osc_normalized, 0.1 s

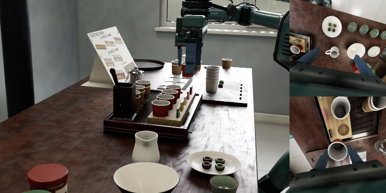R 482 -240 183, -1 0 -100, 100 0 -1, 58. L 381 387 301, 0 0 -100, 0 100 0, 110. Base. Camera 264 1299 476, 24 -93 -27, -97 -26 2

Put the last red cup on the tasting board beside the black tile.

[0.057, 0.061, -0.079, 0.000, 0.000, 0.000, -0.04, 0.000, 0.000, 0.000, 0.000, 0.000, 0.000, -1.00, 0.000, 0.000, 0.000]
